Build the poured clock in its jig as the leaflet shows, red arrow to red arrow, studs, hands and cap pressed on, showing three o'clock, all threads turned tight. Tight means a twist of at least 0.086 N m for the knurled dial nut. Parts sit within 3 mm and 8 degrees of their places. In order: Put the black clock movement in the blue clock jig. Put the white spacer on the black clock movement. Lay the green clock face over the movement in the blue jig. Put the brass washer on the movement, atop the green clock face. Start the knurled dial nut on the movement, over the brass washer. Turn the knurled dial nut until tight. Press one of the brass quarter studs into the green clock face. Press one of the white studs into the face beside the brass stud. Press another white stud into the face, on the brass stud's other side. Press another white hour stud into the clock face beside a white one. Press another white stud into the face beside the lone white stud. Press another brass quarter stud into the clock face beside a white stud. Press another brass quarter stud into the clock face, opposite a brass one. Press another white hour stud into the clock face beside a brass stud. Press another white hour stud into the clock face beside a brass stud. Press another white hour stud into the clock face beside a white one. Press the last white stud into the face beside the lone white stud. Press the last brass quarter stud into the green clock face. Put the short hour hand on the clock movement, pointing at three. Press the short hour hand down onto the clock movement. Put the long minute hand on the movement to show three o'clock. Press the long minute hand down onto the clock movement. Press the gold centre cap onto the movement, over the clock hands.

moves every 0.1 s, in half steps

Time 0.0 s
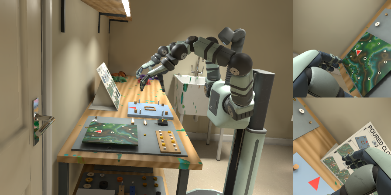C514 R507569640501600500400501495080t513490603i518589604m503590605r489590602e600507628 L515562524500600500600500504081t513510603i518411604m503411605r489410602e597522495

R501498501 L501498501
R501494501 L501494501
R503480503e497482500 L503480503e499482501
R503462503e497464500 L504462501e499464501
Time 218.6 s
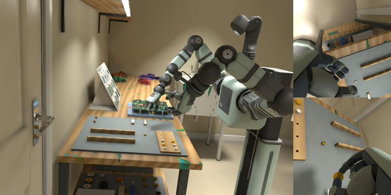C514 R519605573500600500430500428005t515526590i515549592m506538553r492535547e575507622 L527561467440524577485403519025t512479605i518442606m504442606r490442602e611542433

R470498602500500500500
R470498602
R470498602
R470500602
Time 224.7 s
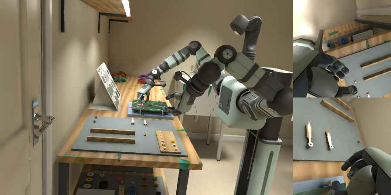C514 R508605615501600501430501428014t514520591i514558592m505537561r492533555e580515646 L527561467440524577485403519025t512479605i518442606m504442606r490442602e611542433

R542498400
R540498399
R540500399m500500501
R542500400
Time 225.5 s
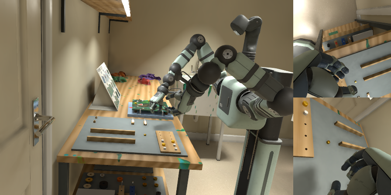C514 R526605570501600501430501428014t514521591i514558592m505537563r492533555e578505623 L527561467440524577485403519025t512479605i518442606m504442606r490442602e611542433

R541500402
R541500402
R542500400
R542498400499500501500
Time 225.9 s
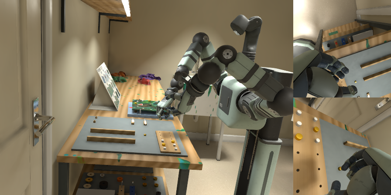C514 R535605548501600501430501428014t514521591i514558592m505537563r492533555e579503605 L527561467440524577485403519025t512479605i518442606m504442606r490442602e611542433

R542500403
R538510408
R536522416e490524437
R528536436e466538461
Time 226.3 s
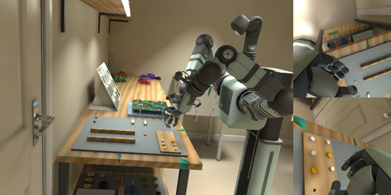C514 R543608528500600500430501428014t514521591i514558592m505537563r492533555e580505589 L527561466440524577485403519025t512479605i518442606m504442606r490442602e611542433

R519546458e453546474
R510552477e458544475
R507550490e464542481
R504530498e478528491
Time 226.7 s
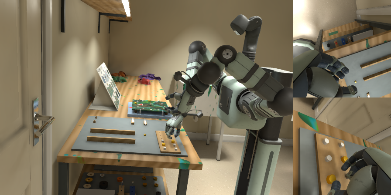C514 R545619523501600500430501428014t514521591i514558592m505537563r492533555e571514584 L527561467440524577485403519025t512479605i518442606m504442606r490442602e611541433

Re491510498
hold
hold
hold
hold
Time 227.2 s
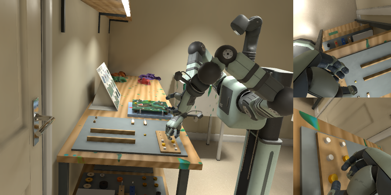C514 R545620523500600500430500428014t514521591i514558592m505537563r492533555e570515583 L527561467440524577485403519025t512479605i518442606m504442606r490442602e611542433

R500500503
hold
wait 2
R500506503
R500514503t500501500i500498500e483518501
